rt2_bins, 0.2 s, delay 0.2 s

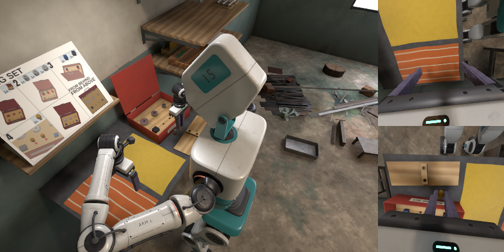R 380 -211 130, 0 0 -100, 13 99 0, 21. L 390 250 212, 0 0 -100, -100 0 0, 128. Base. Camera -41 510 1039, 30 -60 -74, -88 -47 3

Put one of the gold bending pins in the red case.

0 156 107 129 128 128 128 254 128 128 128 128 128 128 0 128 128 128
